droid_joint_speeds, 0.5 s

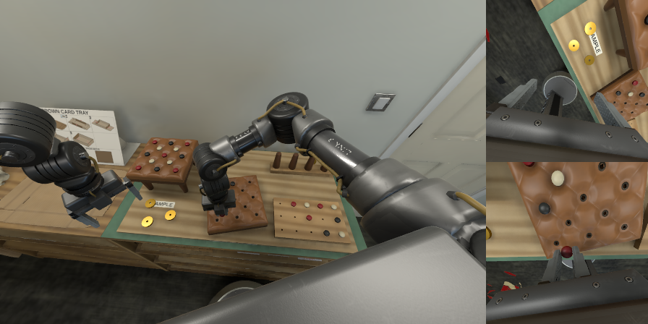R joints 85 1 -111 100 -70 -8 18, 421 -20 128, 0 -1 -100, -15 -99 1, 22. L joints 112 40 -117 125 -70 7 21, 440 271 284, 0 0 -100, 48 -88 0, 110. Torso joints 902. Base. Head -16 49. Camera 125 -21 746, 63 -18 -75, -27 -96 0

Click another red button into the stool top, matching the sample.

[-0.09, -0.11, -0.04, -0.22, 0.05, -0.02, -0.09, 1.00, 0.00, 0.01, 0.00, 0.00, 0.00, 0.00, 0.00, 0.00, 0.000, 0.000, 0.000, 0.000, 0.00, 0.00]
